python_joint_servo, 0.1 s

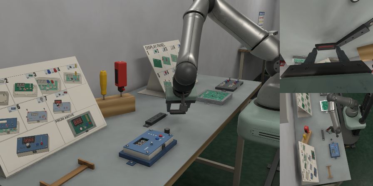R joints -4 49 58 126 -77 82 -13, 369 202 57, 37 -51 -78, 81 59 0, 61. Torso joints 489. Base. Camera -90 1128 422, 55 -79 -28, -82 -57 0
arm.servo_j([-0.077, 0.847, 1.010, 2.208, -1.336, 1.436, -0.229])
arm.gripper.move(0.061)
torso.move(0.489)
base.move(0.000, 0.000, 0.000)

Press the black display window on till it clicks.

arm.servo_j([-0.168, 0.866, 1.033, 2.159, -1.379, 1.461, -0.302])
arm.gripper.move(0.051)
